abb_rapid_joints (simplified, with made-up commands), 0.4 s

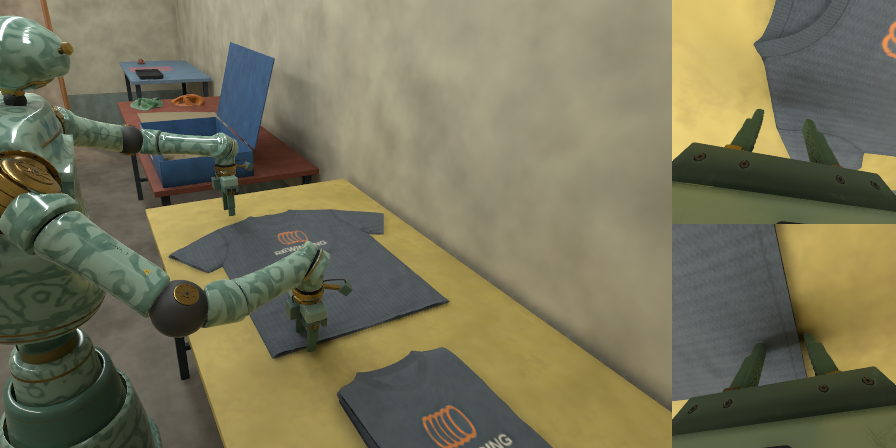R joints 56 40 -55 72 95 -101 55, 541 -314 17, 0 8 -100, 0 -100 -8, 55. L joints 64 45 -62 79 105 -105 61, 536 313 70, -1 -9 -100, 0 -100 9, 55. Torso joints 334. Base. Camera 207 -1067 726, 42 79 -45, 89 -45 4
T_ROB_R: MoveAbsJ [55.9,39.8,-54.6,72.4,94.7,-101.4,55.2], v10, fine, tool0;
T_ROB_R: g_MoveTo 55.0;
T_ROB_L: MoveAbsJ [64.1,45.3,-62.1,79.1,105.0,-104.6,61.3], v10, fine, tool0;
T_ROB_L: g_MoveTo 55.0;
Set_torso [334.1];
Set_base [0.0,0.0,0.0];

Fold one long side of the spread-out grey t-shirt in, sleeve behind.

T_ROB_R: MoveAbsJ [55.9,39.6,-54.6,72.1,94.6,-101.3,55.0], v10, fine, tool0;
T_ROB_L: MoveAbsJ [62.6,44.5,-62.0,77.7,103.0,-102.5,59.6], v40, fine, tool0;
